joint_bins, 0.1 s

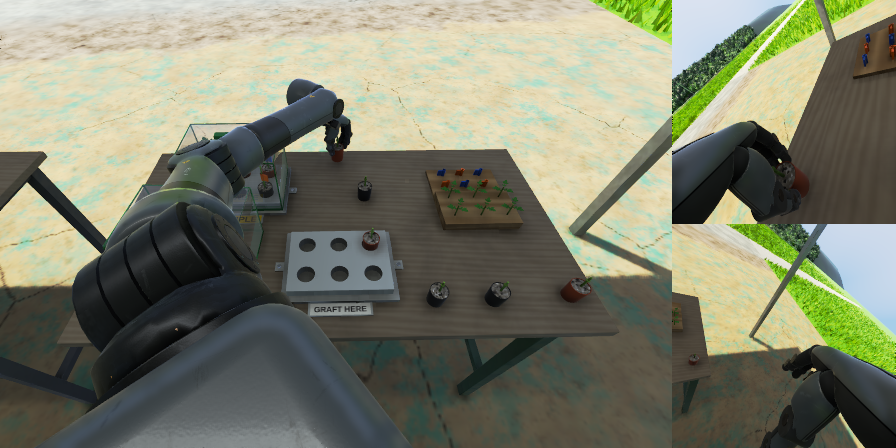R joints 59 93 -17 118 92 -93 44, 515 -304 1318, 0 0 -100, 100 0 0, 96, tips 17 -13 122, 29 106 123, 6 107 125, -18 107 121. L joints 19 64 -12 61 67 -48 -3, 579 657 890, 0 0 -100, -97 -23 0, 33, tips 17 -21 123, 26 -71 125, 6 -71 125, -13 -40 61. Torso joints 696. Base. Head 52 50. Camera 99 60 1446, 40 50 -77, 78 -62 0

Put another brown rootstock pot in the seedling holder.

128 128 128 128 128 128 128 255 128 128 128 128 128 128 128 128 128 128 128 128 109 136 136 148 140 130 122 48 128 127 128 128 129 128 128 128 128 128 128 128 128 128 128 128 128 128
